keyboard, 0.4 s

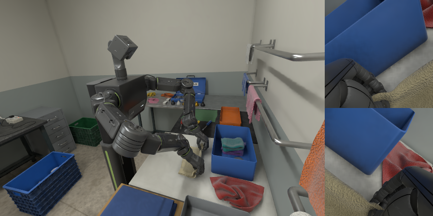R 127 610 608, 0 99 16, 92 6 -38, 2, tips 12 31 104, 18 46 106, 3 46 105, -11 50 101, -23 41 92. L 189 610 765, -12 99 -11, -92 -7 38, 2, tips 13 -32 103, 17 -47 105, 4 -47 105, -11 -48 101, -23 -45 92. Base. Camera 1447, -4 38 93, 100 9 0

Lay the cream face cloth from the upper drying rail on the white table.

R> f1 x2 L> f1 x2
